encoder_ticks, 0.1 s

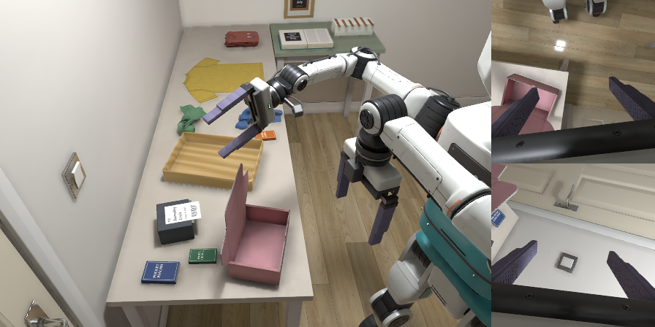R joints 112 85 -100 111 83 -28 -82, 601 -357 440, 91 32 -28, 23 18 96, 128. L joints 116 0 -85 83 -64 98 -94, 365 -74 370, 0 0 -100, 0 100 0, 128. Torso joints 398. Base. Camera 735 358 988, -21 -72 -66, -95 30 -3
3324,3019,911,3306,2991,1733,1115,128,3371,2047,1082,2993,1317,3158,980,128,398,0,0,2048

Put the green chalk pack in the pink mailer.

3458,3016,792,3286,3079,1686,1069,128,3375,2047,1080,2991,1321,3157,978,128,396,0,0,2048
